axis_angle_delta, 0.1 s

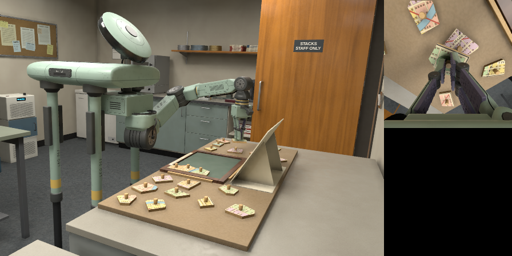R 581 306 88, 0 1 -100, -69 -72 -1, 8. Base. Camera 950 -1096 403, -40 90 -20, 91 41 4

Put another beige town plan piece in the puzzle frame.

position: 0.5 -5.9 -0.1; rotation: -0.05 0.00 1.00 10.8; gripper: 0.0
